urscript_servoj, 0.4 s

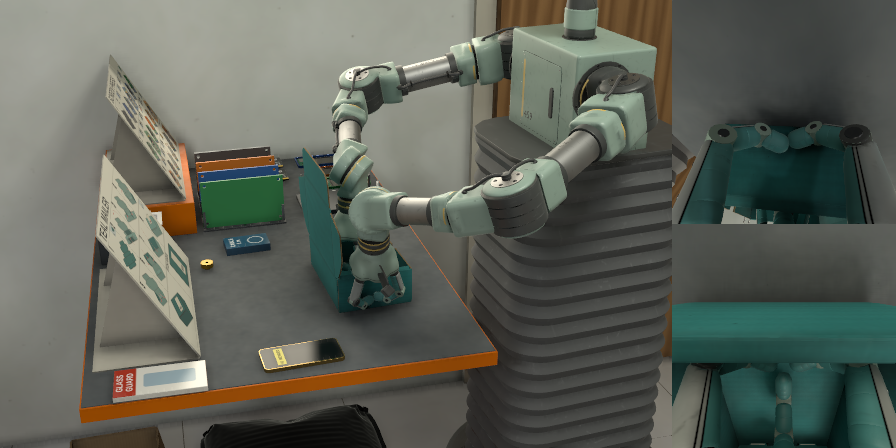R joints 80 17 -105 89 -125 85 81, 495 -51 -3, 1 0 -100, -86 52 -1, 15, tips 0 -16 127, 14 7 127, -13 7 127. L joints 76 34 -95 89 -109 78 58, 503 117 19, -9 -30 -95, 87 44 -22, 12, tips 0 13 128, 6 0 124, -19 -11 135. Torso joints 420. Base. Camera 993 1624 887, -24 -88 -40, -96 28 -3
servoj([1.4000, 0.3017, -1.8377, 1.5506, -2.1748, 1.4825, 1.4123]) # right
rq_move(227) # right
set_thumb([0.000, -0.016, 0.127]) # right
set_index([0.014, 0.007, 0.127]) # right
set_middle([-0.013, 0.007, 0.127]) # right
servoj([1.3273, 0.5885, -1.6653, 1.5506, -1.8943, 1.3557, 1.0182]) # left
rq_move(234) # left
set_thumb([0.000, 0.013, 0.128]) # left
set_index([0.006, 0.000, 0.124]) # left
set_middle([-0.019, -0.011, 0.135]) # left
set_torso([0.420])
set_base([0.000, 0.000, 0.0000])

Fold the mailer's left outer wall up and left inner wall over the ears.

servoj([1.3822, 0.2967, -1.8459, 1.5330, -2.1779, 1.4724, 1.4074]) # right
rq_move(205) # right
set_thumb([0.000, -0.022, 0.132]) # right
set_index([0.018, 0.011, 0.132]) # right
set_middle([-0.019, 0.011, 0.132]) # right
servoj([1.4264, 0.4586, -1.8028, 1.5316, -2.0298, 1.5046, 1.1375]) # left
rq_move(255) # left
set_thumb([0.000, 0.007, 0.124]) # left
set_index([0.000, 0.000, 0.120]) # left
set_middle([0.002, 0.001, 0.116]) # left
set_base([0.000, 0.000, 0.0001])
